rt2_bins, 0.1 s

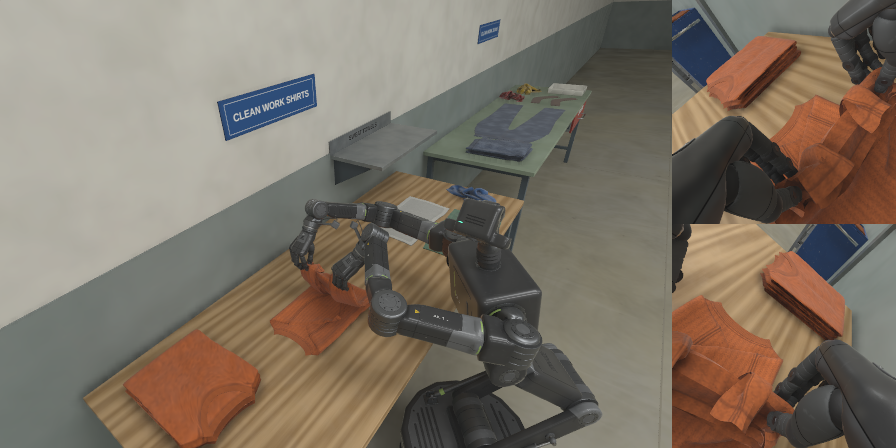R 598 -284 167, 0 0 -100, 65 76 0, 4, tips 14 32 125, 21 51 126, 4 51 125, -13 48 122, -27 49 110. L 472 -179 168, 9 -19 -98, -91 -42 0, 4, tips 16 -32 125, 22 -51 126, 4 -51 126, -12 -48 122, -28 -48 109. Base. Camera 503 842 1045, -2 -85 -53, -100 6 -5

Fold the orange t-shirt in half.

0 130 131 126 128 128 128 255 128 128 128 128 128 128 128 128 128 128 128 128 128 128 128 130 131 126 128 128 128 255 128 128 128 128 128 128 128 128 128 128 128 128 128 128 128 128 128 128
